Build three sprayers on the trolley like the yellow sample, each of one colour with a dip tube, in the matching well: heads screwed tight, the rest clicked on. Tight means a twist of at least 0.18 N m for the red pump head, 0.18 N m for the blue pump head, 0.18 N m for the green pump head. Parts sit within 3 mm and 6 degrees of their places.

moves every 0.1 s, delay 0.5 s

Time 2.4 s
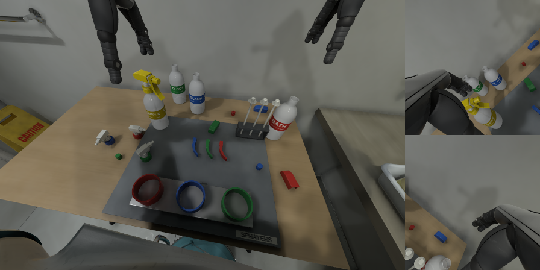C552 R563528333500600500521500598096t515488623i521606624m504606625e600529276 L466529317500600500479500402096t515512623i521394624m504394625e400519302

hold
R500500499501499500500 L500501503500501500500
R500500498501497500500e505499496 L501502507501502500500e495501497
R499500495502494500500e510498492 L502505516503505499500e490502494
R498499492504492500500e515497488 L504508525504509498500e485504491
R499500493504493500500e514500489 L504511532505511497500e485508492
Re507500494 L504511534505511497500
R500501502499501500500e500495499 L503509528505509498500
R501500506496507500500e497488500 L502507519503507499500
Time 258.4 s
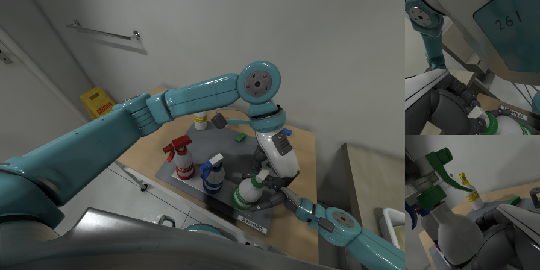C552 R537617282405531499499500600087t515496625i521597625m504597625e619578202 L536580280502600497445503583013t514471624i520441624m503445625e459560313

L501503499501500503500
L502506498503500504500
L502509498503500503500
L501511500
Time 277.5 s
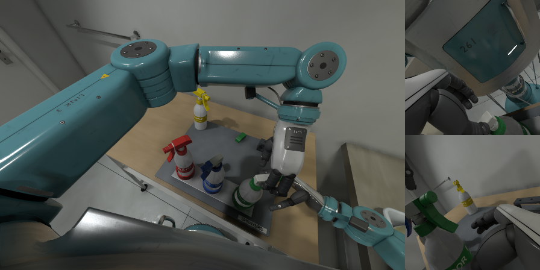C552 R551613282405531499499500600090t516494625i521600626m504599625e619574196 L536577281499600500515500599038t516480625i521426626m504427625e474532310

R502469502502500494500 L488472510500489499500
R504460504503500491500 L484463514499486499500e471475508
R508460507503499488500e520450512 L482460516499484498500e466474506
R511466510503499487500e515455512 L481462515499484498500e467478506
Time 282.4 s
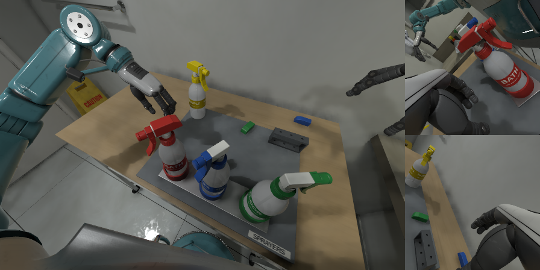C552 R590548304495598520478480595090t515494625i521599626m504599626e630521208 L467568325512599503409510539038t515480625i521426626m504427625e392556297

R494503504500499500500t500508500i500492500m500492500
R487507509500498500500t500511500i500490500m500488500
R475512517499497500500t500510500i500490500m500488500
R465516524499496500500t499509500i500491500m500488500
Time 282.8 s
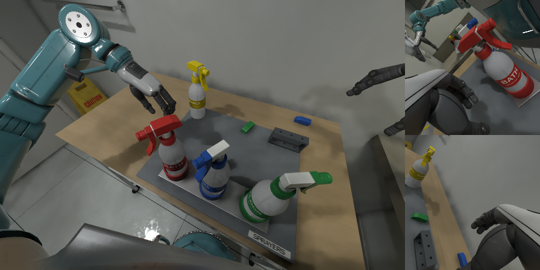C552 R590548305495598520478479595090t515494625i521599626m504599626e630521208 L467568326512599503409510539038t515480625i521426626m504427625e393557298

R459520528499495500500t499509500i500491500m500495500
R457522530500493500500t500502500i500497500m500495500
R458523532500491500500t500502500i500497500
R460523534499490500500t500502500i500498500
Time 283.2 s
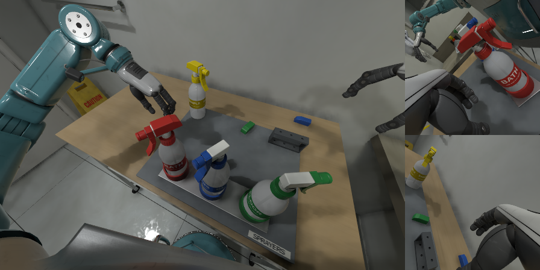C552 R588550306495598520477479595076t516501625i521592626m504592626e629517210 L467568326512599503409510539038t515480625i521426626m504427625e393557298

R462524536499488500500e478501555
R465526536499486500500t500499500i500500499e486520553
R471532532499486500500t500505499i500496499m500498499e494535547
R477537526499486500500t500501500i500500499m500500499e494538541
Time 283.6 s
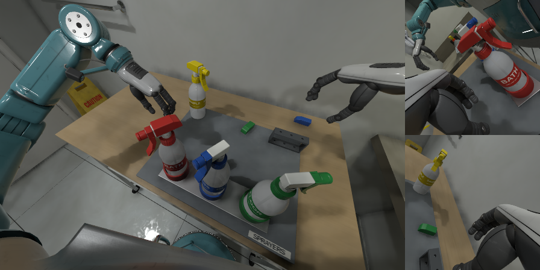C552 R572557317495598518470481593056t515511625i521582626m504582626e621500226 L467568326512599503409510539038t515480625i521426626m504427625e393557298

R483543519499486500500t500504499i500497500m500499499
R488544513500487500500t500499500i500502501m500501501
R493536508500491500500m500501501
R496522504500495500500
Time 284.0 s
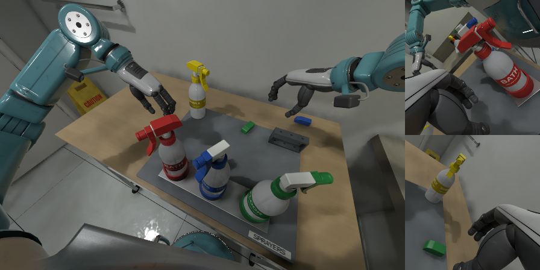C552 R556567331493599514454484587053t515512625i521581626m504580626e612499249 L467568326512599503409510539038t515480625i521426626m504427625e393557298

R498510502
R500503501500499500500
hold
hold
